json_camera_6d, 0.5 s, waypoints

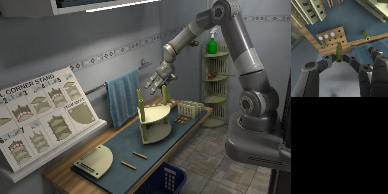R 109 -74 1510, -14 69 71, -86 28 -44, 16, tips 0 -22 175, 30 94 176, 0 17 177, -30 102 174. Base. Camera 802, -9 -90 -42
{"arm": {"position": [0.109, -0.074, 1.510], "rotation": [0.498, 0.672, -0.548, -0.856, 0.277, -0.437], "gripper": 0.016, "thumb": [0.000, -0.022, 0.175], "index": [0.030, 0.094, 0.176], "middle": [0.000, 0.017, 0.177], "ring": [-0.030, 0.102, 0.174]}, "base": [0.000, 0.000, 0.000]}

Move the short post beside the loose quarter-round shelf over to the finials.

{"arm": {"position": [0.117, -0.002, 1.545], "rotation": [0.452, 0.688, -0.568, -0.884, 0.260, -0.388], "gripper": 0.001, "thumb": [0.000, -0.018, 0.174], "index": [0.030, 0.095, 0.176], "middle": [0.000, 0.010, 0.175], "ring": [-0.030, 0.108, 0.170]}, "base": [0.000, 0.000, 0.000]}
